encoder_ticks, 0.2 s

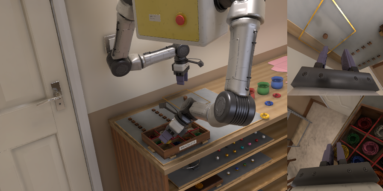R joints -36 12 -51 101 27 -65 108, -89 55 88, -46 54 -70, 88 40 -27, 13. L joints -4 28 -26 112 23 -95 -45, 329 234 150, 0 0 -100, -98 -21 0, 40. Torso joints 602. Base. Camera -1022 -697 864, 67 60 -43, 63 -77 -11
1638,2188,1471,3198,2359,1308,3280,13,2007,2367,1754,3323,2315,964,1532,40,602,0,0,2048

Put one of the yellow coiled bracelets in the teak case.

1652,2178,1474,3148,2374,1336,3257,8,2007,2367,1755,3323,2315,964,1531,40,602,0,0,2048
